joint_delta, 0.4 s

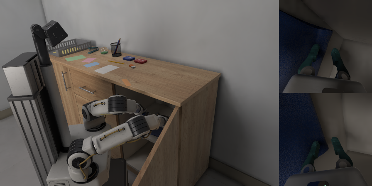R joints -4 67 48 78 -45 7 -87, 537 236 466, 35 70 -62, 44 46 77, 32. L joints -54 60 -68 137 39 4 118, 364 384 466, 17 75 -64, 44 52 73, 32. Torso joints 197. Camera 316 -885 1278, 2 89 -45, 100 -5 -6

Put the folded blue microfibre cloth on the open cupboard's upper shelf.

R497470494511508493517500 L471504458504493525492500
